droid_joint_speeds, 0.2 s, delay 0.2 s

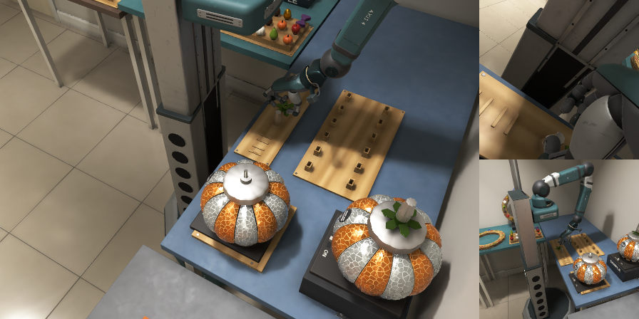R joints 3 69 128 22 -171, 203 -29 96, -4 -10 -99, -98 19 2, 20, tips 16 22 106, 17 71 107, 6 44 73. Torso joints 935. Base. Camera 419 -863 978, -23 56 -79, 92 38 0

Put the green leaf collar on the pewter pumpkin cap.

[-1.31, 0.34, -0.39, 0.05, 0.00, 0.78, 0.000, 0.000, 0.000, 0.000, 0.000, 0.000, 0.000, 0.000, 0.000, 0.000, 0.000, 0.000, 0.00]
